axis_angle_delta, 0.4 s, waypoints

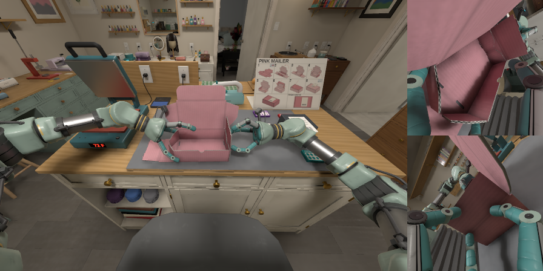R 512 -104 961, -4 100 -9, 14 -8 -99, 66, tips 0 -36 137, 33 19 140, -48 14 145. L 511 90 932, 6 -84 -54, -5 -54 84, 142, tips 0 75 147, 72 -42 143, -72 -40 144. Base. Head 1 41. Camera 107 0 1310, 75 1 -66, 2 -100 0

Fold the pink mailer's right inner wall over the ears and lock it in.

right position: 0.1 1.3 -2.1; rotation: -0.98 -0.07 -0.17 15.1; gripper: 6.4; thumb: 0.0 0.4 -0.3; index: -0.7 -0.4 -0.8; middle: -0.1 1.4 0.2
left position: 0.0 -0.4 -0.5; rotation: -0.97 -0.23 -0.11 0.8; gripper: 12.9; thumb: 0.0 0.0 0.0; index: -5.5 1.1 0.3; middle: 6.2 -0.1 -0.1
base: 0.0 0.0 0.0
